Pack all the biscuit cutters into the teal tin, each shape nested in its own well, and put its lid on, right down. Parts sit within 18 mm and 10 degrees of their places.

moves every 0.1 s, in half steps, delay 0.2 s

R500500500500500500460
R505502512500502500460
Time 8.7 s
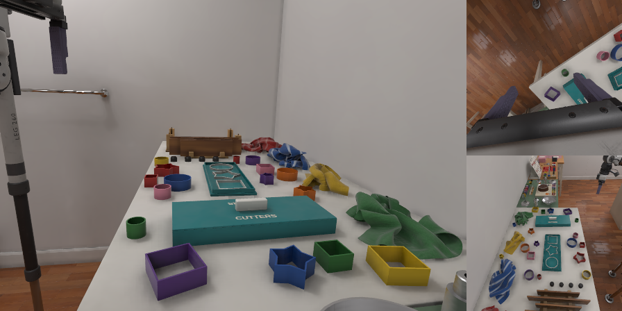C512 R421493355500600499523501597110e336458337

R512506531500508502460
R527514558502514506500
R539520585503520508460
R546524601503524508460
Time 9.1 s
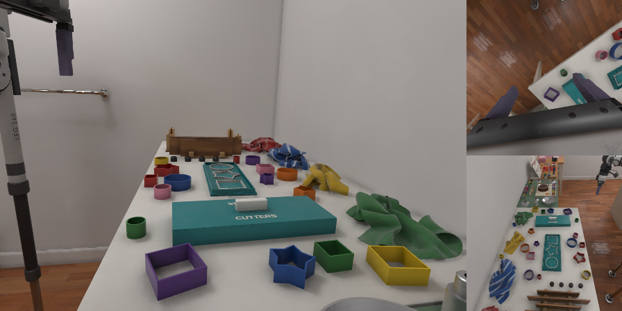C512 R422493357499600499525501597107e338457337

R549524609503526508461
R548526607505526508500e586476523
R548526607505526508500e594500521
R548526607505528508500e600518520
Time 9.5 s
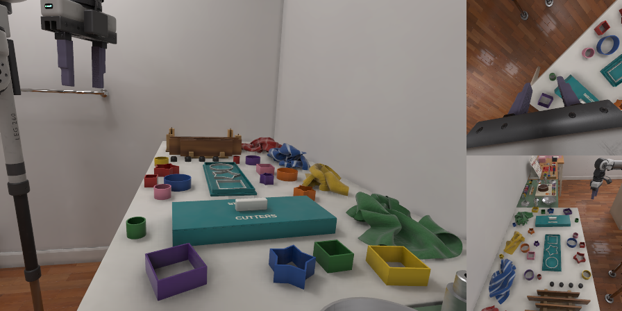C512 R432498379493600502542501591043e353453340

R549526609507526508500
R548526607507526508500
R548526607506526506500
R548526607506526506500e591530539
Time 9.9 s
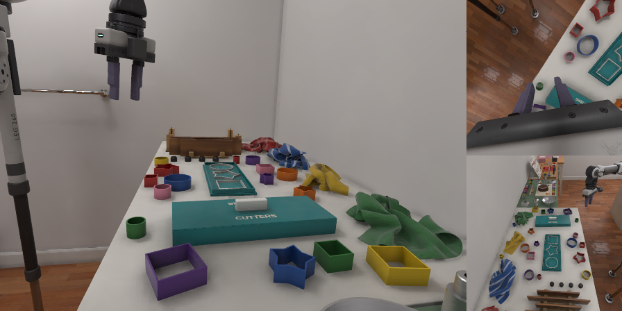C512 R442504401489599507558501582040e373454345

R548526607506526506500e592536543
R548528607506526506500
R549528609506528506500
R549528609508528505500
